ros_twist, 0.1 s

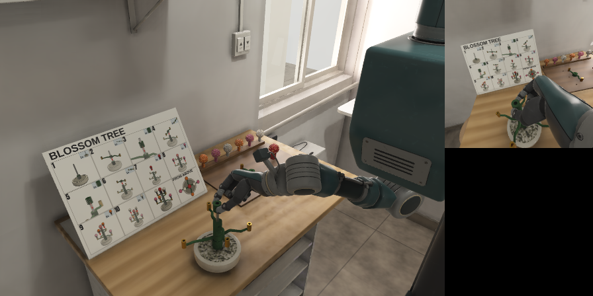R 356 176 180, 34 64 -69, 89 -46 0, 8, tips 15 30 124, 16 61 126, 7 44 66, -10 41 59, -22 40 54. Camera -97 619 703, 61 -61 -50, -70 -71 1

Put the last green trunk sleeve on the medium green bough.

twist: {linear: {x: 0.000, y: 0.000, z: 0.000}, angular: {x: 0.00, y: 0.00, z: 0.00}}
gripper: {position: 0.000}
thumb: {thumb_x: 0.000, thumb_y: 0.000, thumb_z: 0.000}
index: {index_x: 0.000, index_y: 0.000, index_z: 0.000}
middle: {middle_x: 0.000, middle_y: 0.000, middle_z: 0.000}
ring: {ring_x: 0.000, ring_y: 0.000, ring_z: 0.000}
little: {little_x: 0.000, little_y: 0.000, little_z: 0.000}
